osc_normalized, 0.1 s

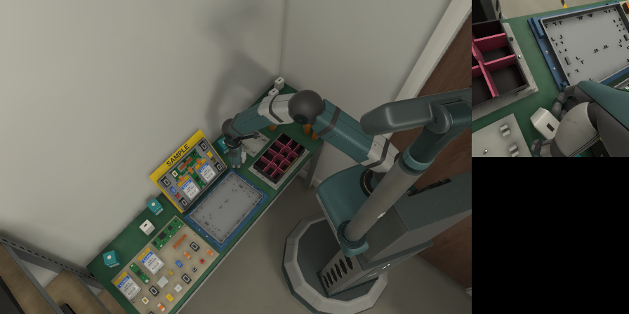R 452 368 849, 48 -36 -80, -64 47 -60, 31, tips 15 20 124, 23 65 96, 5 67 101. Base. Camera -253 566 2134, 47 -12 -87, -32 -95 -5

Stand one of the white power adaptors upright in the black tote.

[0.000, 0.000, 0.000, 0.000, 0.000, 0.000, 0.36, -0.006, 0.013, 0.000, 0.000, 0.000, 0.000, 0.000, 0.000, 0.000, 0.000, 0.000, 0.000]
